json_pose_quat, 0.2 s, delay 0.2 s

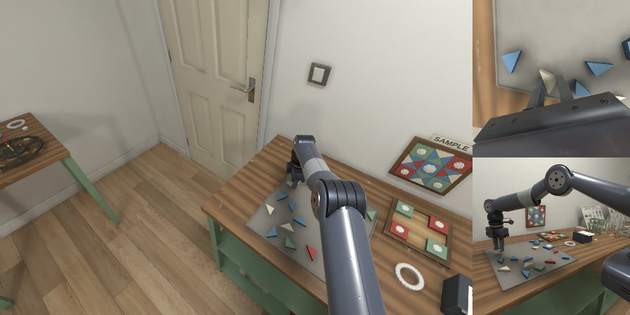R 615 392 46, 2 -2 -100, -84 -54 -1, 27. Base. Camera 4 208 771, 55 46 -70, 65 -76 0
{"arm": {"position": [0.615, 0.392, 0.046], "rotation": [0.003, 0.878, -0.478, 0.013], "gripper": 0.027}, "base": [0.000, 0.000, 0.000]}

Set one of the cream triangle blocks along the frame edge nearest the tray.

{"arm": {"position": [0.639, 0.323, 0.064], "rotation": [0.002, 0.921, -0.389, 0.013], "gripper": 0.022}}
